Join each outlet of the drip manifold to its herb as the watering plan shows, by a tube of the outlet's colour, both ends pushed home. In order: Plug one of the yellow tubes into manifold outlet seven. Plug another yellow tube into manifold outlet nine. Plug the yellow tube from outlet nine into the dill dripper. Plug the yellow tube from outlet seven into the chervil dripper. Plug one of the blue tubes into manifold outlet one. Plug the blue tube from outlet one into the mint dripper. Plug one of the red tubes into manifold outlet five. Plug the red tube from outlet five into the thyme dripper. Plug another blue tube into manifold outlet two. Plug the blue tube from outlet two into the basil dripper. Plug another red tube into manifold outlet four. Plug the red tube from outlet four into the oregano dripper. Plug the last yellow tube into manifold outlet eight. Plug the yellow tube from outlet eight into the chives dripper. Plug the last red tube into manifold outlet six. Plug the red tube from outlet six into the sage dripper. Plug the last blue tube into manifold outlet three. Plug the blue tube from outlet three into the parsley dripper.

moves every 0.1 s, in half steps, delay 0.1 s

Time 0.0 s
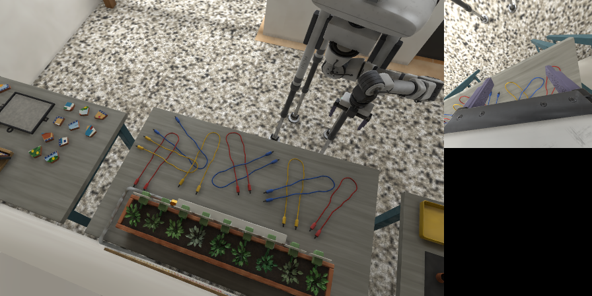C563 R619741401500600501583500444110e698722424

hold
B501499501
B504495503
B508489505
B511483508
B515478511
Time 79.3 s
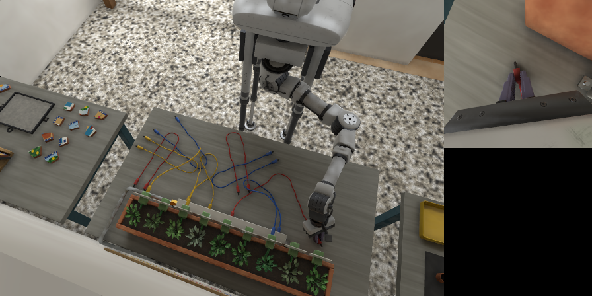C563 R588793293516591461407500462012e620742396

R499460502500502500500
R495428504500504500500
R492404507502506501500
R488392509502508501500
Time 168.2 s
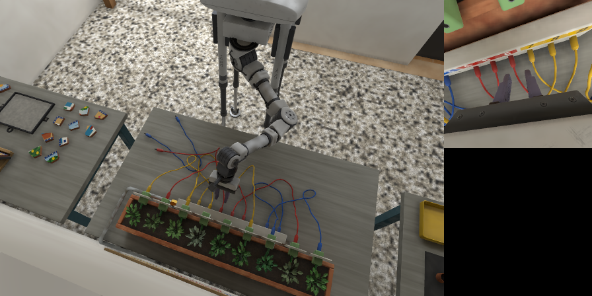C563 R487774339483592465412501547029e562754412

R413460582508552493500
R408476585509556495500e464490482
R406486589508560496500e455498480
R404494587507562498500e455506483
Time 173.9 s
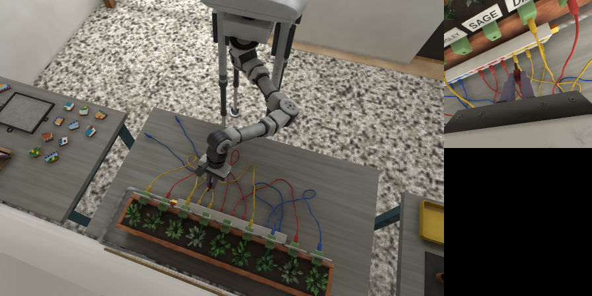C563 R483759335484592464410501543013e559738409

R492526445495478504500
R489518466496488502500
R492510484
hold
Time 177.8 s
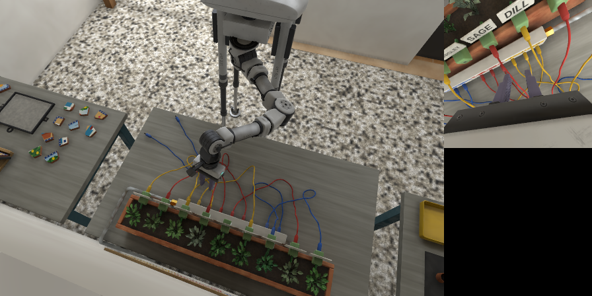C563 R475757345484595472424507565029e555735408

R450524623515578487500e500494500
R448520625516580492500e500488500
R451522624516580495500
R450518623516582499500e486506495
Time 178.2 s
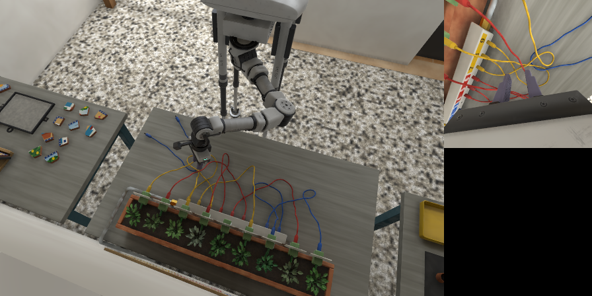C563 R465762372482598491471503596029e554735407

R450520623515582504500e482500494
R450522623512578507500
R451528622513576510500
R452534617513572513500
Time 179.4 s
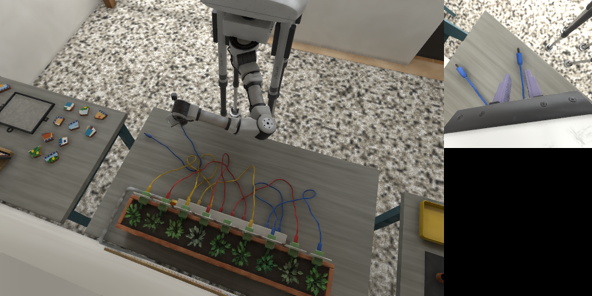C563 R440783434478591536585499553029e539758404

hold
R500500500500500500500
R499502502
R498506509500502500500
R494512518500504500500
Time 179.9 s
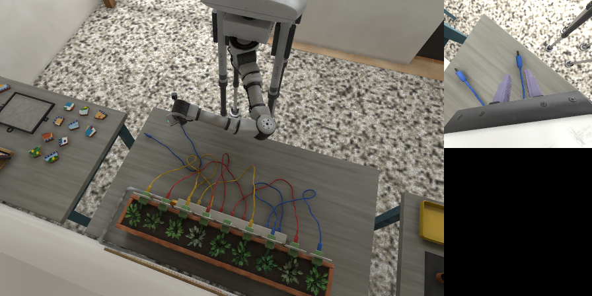C563 R440784435478591536585500552029e538758404

R489522530500506500500
R487530536500508500500
R491534528500506500500
R495532516499504502500
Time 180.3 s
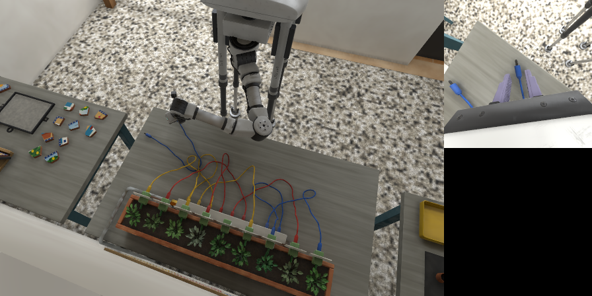C563 R438789442480591537588500548029e535761405

R498524506
R499514502500500500500
R500508500
hold
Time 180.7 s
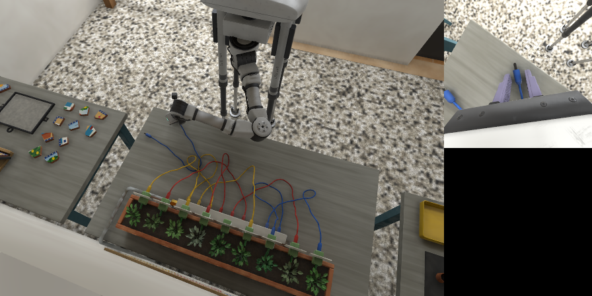C563 R437793443480591537588500548029e535763405

R500502500500500500470
hold
hold
hold
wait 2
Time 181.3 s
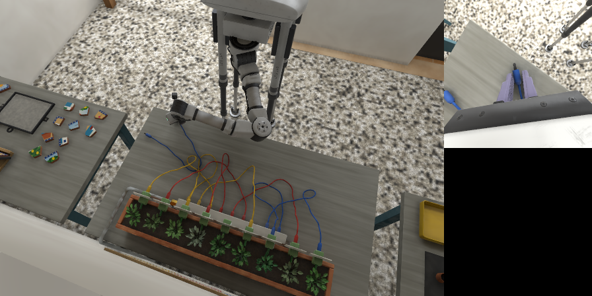C563 R437793443480591537588500548013e535763405

hold
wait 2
R498482499
R498458499e492484494
R502432494498496499500e493466489
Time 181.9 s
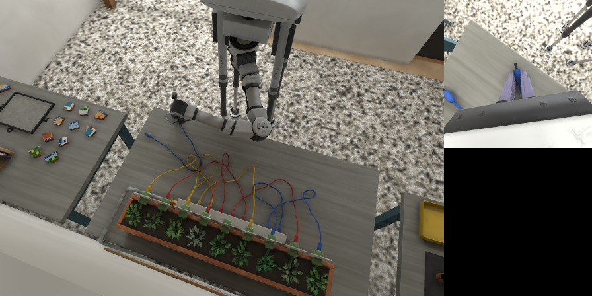C563 R437790442480591537588500548012e535761404

R504414485496488499500e497448488
R509398466490474500500e509430489
R514386450484462501500e521414493
R519376434480450502500e531406499
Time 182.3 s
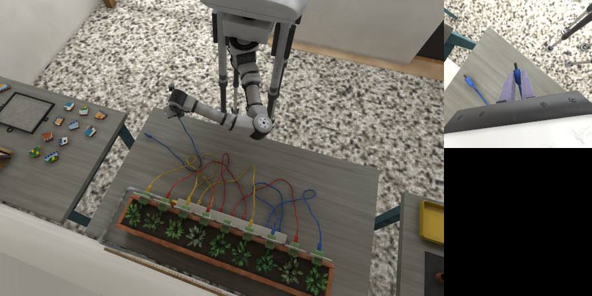C563 R439771437476593529581503559012e536746402

R522370426481442505500e541402506
R523370422483440509500
R523370422482440514500
R523368422482440519500
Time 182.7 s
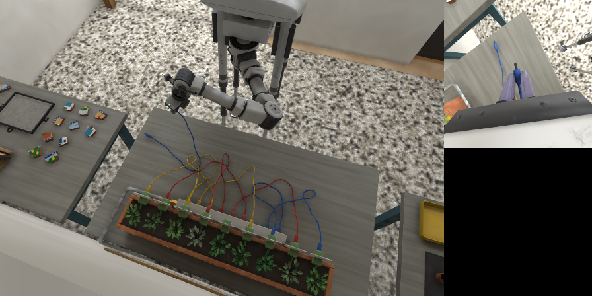C563 R444739419463593499543518588012e545726405

R523366422486442522500
R523366422488444526500
R523366422487444530500e526444528
R523366422489446534500
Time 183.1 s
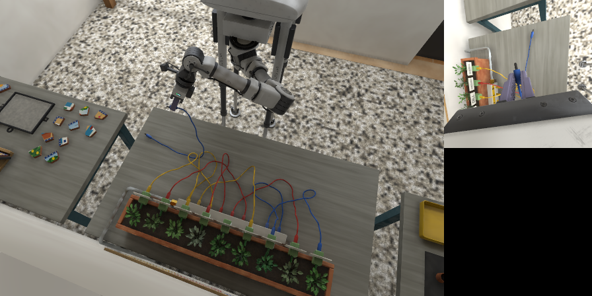C563 R448714404454585475504530595012e552711411

R525364423490448538500
R525364423491452541500
R523364424493454545500
R525366426493458548500
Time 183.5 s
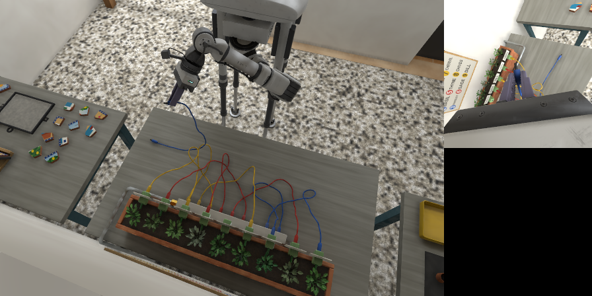C563 R454681386445566448455528585012e556701417

R523372432494462546500e497474513
R518388448495470539500
R510406465495478532500e478486498
R505424481496486525500e470496489
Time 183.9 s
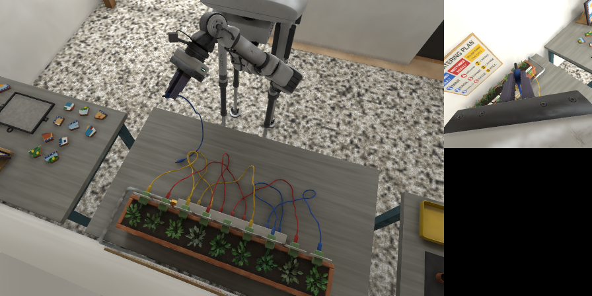C563 R458658375442549435432515572012e553695419

R502436491497490520500e472492493
R501440496498490516500e472488496
R506442499499492514500e468488495
R526442495500490513500e484484505
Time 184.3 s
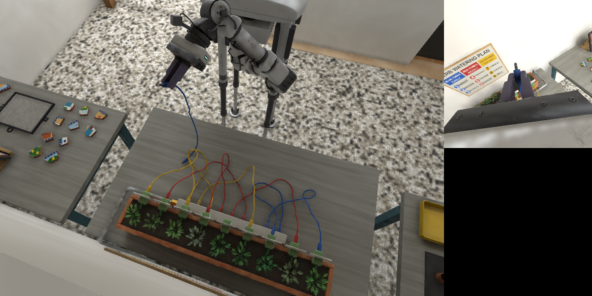C563 R459644373441539429425505566013e547693417

R554442489503486510500e504476518
R601440485504482505500e527468531
R639444481504478501500e543468539
R662450477505476496500e550472544
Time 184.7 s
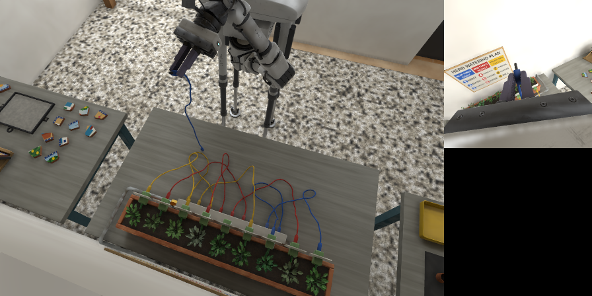C563 R475631370447537424418499557013e551687423

R672458474505474496500e550474547
R676474475504472498500e555486543
R678488477502472497500e558498540
R678498474500472497500e557506537
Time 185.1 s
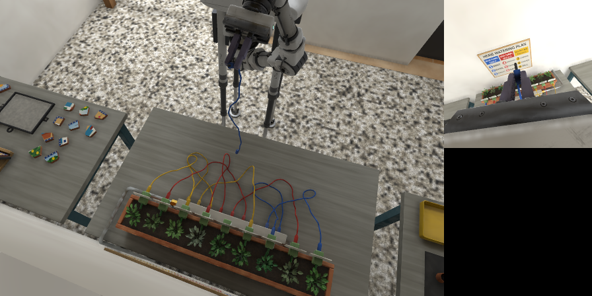C563 R512623365463540416408499540013e563684433

R678502474498472499500e554510535
R678510474498472499500e554516532
R676520475496472499500e556524529
R674544476496472499500e567548524
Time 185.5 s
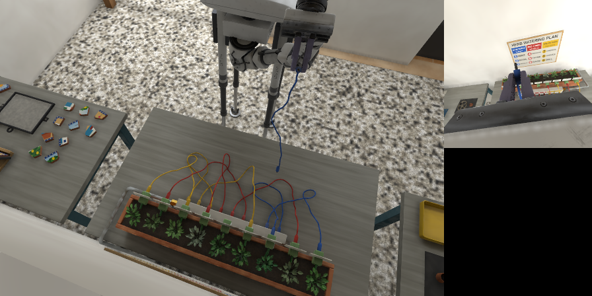C563 R550624360481540410402500521013e574687440

R665566477496474499500e571566520
R633586479498480499500
R588600485504486498500e561580520
R529616492512494497500
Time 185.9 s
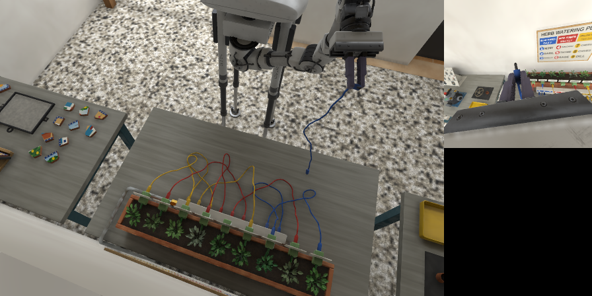C563 R582640355496538407400501504013e589703444

R478628498519502495500
R450634499525506494500
R440636502526508495500
R438636505526510495500
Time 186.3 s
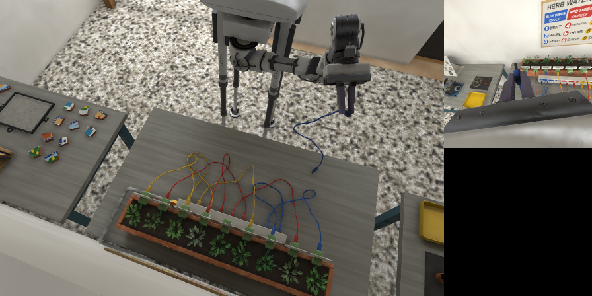C563 R575671355497552415400505506012e595720444

R438636505526510495500e517554508
R438636502528510497500e514542511
R439636500528510497500e508542503
R441634492525510497500e501550493
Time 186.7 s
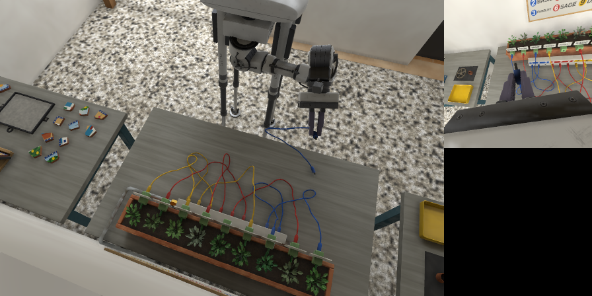C563 R562701356494568427401506514012e598731446

R441632482522510497500
R443630469522510497500
R448628457522510497500
R448626449520510498500
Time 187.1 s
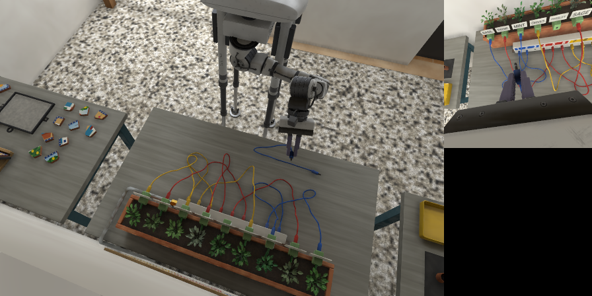C563 R551726350491578439402505521012e595741440

R449624448518508499500
R449624448518508499500
R449624448518508499500e458544457
R453618450516508499500e457546461
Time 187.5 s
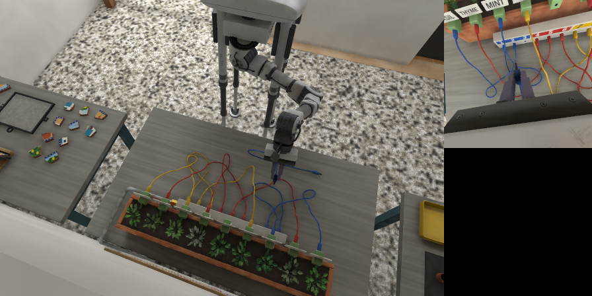C563 R540753339488587451404502528012e588750431

R458610450513508500500
R468594453508506499500
R478580457504502498500
R484570459
